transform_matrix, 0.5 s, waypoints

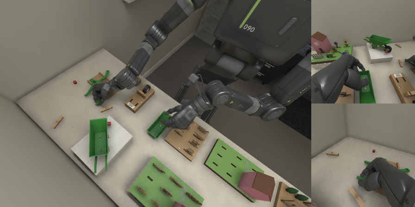R 440 -482 802, 50 -4 -87, -9 -100 0, 1, tips 15 34 125, 16 58 126, 6 43 75, -10 40 66, -22 39 60. L 390 -150 916, 1 -56 -83, -100 -1 0, 13, tips 15 -27 124, 16 -67 126, 6 -43 75, -10 -40 66, -21 -39 60. Base. Camera 649 -136 1457, -47 -13 -87, -48 87 13
right matrix: 0.864 -0.091 0.495 0.440 -0.080 -0.996 -0.044 -0.482 0.497 -0.002 -0.868 0.802; gripper: 0.001; thumb: 0.015 0.034 0.125; index: 0.016 0.058 0.126; middle: 0.006 0.043 0.075; ring: -0.010 0.040 0.066; little: -0.022 0.039 0.060
left matrix: 0.011 -1.000 0.006 0.390 -0.829 -0.012 -0.559 -0.150 0.559 0.001 -0.829 0.916; gripper: 0.013; thumb: 0.015 -0.027 0.124; index: 0.016 -0.067 0.126; middle: 0.006 -0.043 0.075; ring: -0.010 -0.040 0.066; little: -0.021 -0.039 0.060
base: 0.000 0.000 0.000

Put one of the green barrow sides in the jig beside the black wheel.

right matrix: 0.862 -0.091 0.498 0.439 -0.093 -0.995 -0.021 -0.478 0.498 -0.029 -0.867 0.817; gripper: 0.000; thumb: 0.016 0.047 0.120; index: 0.017 0.046 0.121; middle: 0.006 0.043 0.072; ring: -0.010 0.040 0.063; little: -0.021 0.039 0.057
left thumb: 0.015 -0.026 0.124; ring: -0.010 -0.040 0.065
